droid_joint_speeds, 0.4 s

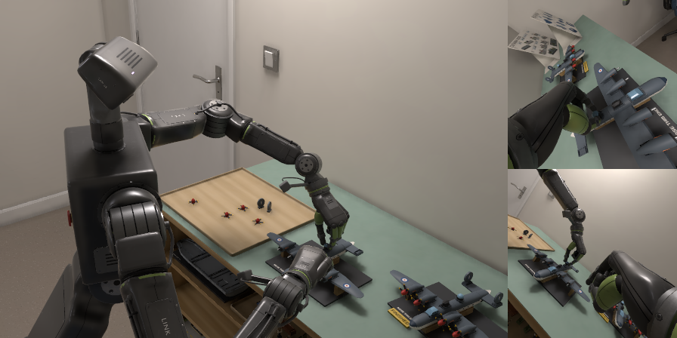R joints 3 51 -19 126 65 -25 -14, 440 -136 158, 45 47 -76, 55 53 65, 0, tips 21 44 80, 18 48 124, 6 44 74, -10 40 66, -22 38 59. L joints 86 26 -106 70 116 -40 -40, 572 61 84, 0 1 -100, -35 94 1, 4, tips 15 -33 124, 16 -59 126, 7 -45 64, -10 -42 57, -22 -41 52. Torso joints 459. Base. Camera -28 -1123 969, 28 85 -45, 95 -31 1

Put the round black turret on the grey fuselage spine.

[0.00, 0.00, 0.00, 0.00, 0.00, 0.00, 0.00, 1.00, 0.000, 0.000, 0.000, 0.000, 0.000, 0.000, 0.000, 0.000, 0.000, 0.000, 0.000, 0.000, 0.000, 0.000, 0.000, -0.13, 0.00, 0.14, -0.15, 0.15, -0.10, -0.19, 1.00, 0.003, -0.001, 0.000, 0.000, 0.000, 0.000, 0.000, 0.000, 0.000, 0.000, 0.000, 0.000, 0.000, 0.000, 0.000, 0.000, 0.000, 0.000, 0.000]
